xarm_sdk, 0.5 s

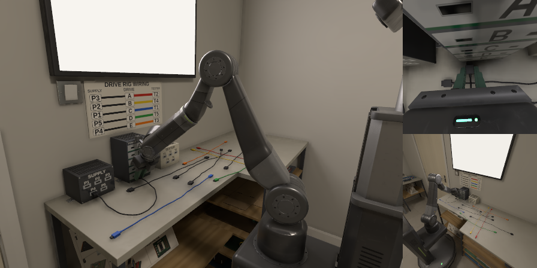R 654 77 37, 50 0 -86, 1 -100 0, 19. Base. Camera -85 652 459, 56 -79 -25, -81 -59 2
arm.set_servo_cartesian([653.9, 77.1, 36.8, 179.9, -30.2, 0.5])
arm.set_gripper_position(145)
base.move(0.0, 0.0, 0.0)

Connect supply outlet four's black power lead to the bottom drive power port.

arm.set_servo_cartesian([671.9, 76.3, 37.2, 180.3, -30.2, 0.3])
arm.set_gripper_position(0)
base.move(-0.1, -0.1, 0.0)
